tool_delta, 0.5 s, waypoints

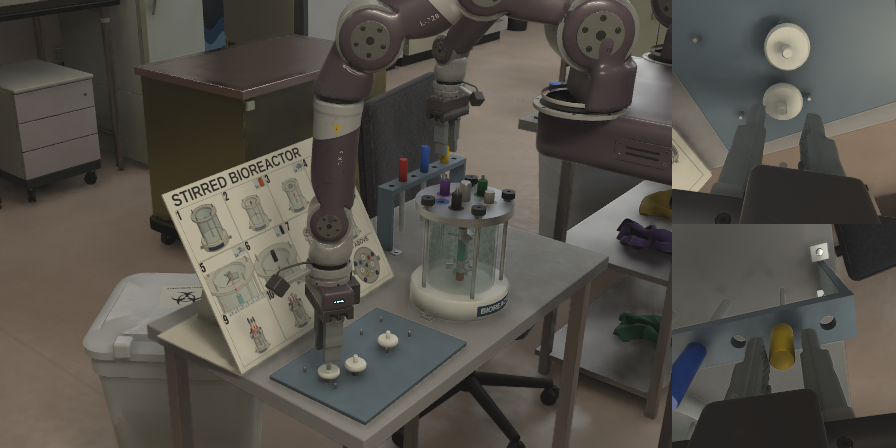R 250 604 1827, 0 100 -1, 69 0 72, 27. L -10 711 1150, -1 100 0, 32 0 -95, 29. Base. Camera 782, 0 40 92, 100 0 0

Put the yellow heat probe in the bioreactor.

R500498507500501500500 L500500500500500500500 B500500500
